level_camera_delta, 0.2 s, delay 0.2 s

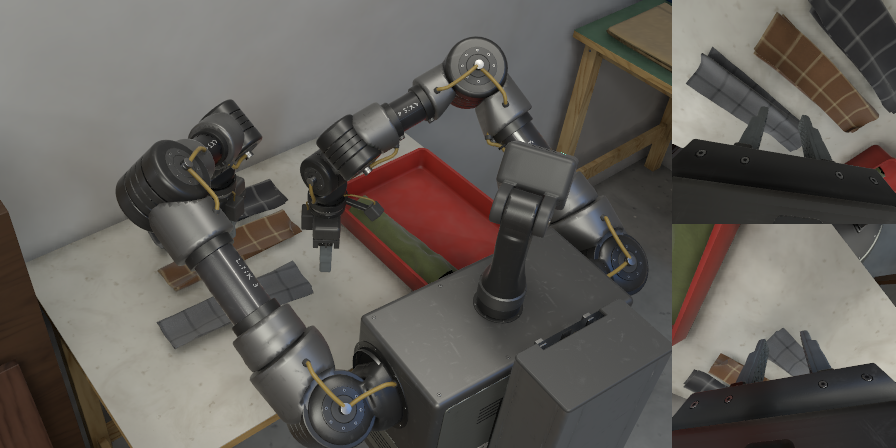R 18 1097 1065, 0 100 0, -1 0 -100, 45. L -176 1094 1095, 0 100 0, 46 0 89, 44. Base. Camera 1212, 2 69 72, 100 -3 0

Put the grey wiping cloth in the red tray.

R507504505500464500497 L478502472500507501500 B500500500
